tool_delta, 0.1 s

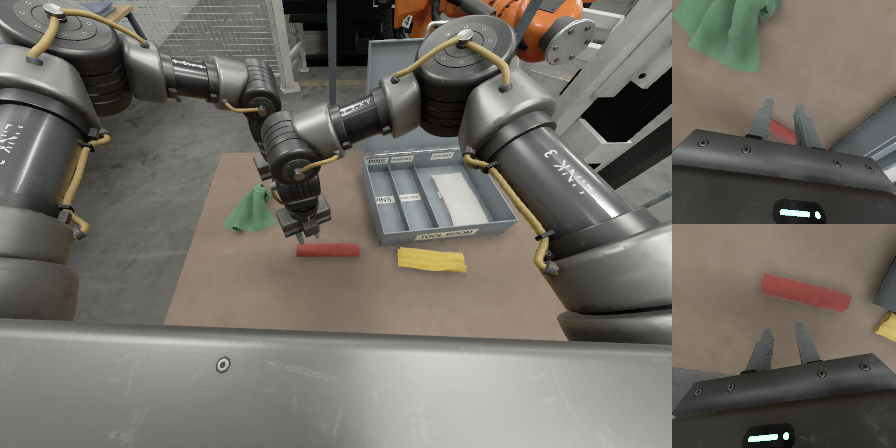R -70 516 284, 0 100 0, 90 0 43, 31. L -150 517 450, 0 100 0, 90 0 44, 30. Base. Head 2 58. Camera 1493, 0 85 53, 100 0 0

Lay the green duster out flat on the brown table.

R500500500500500500500 L500500500500500500500 B502500561 E501500
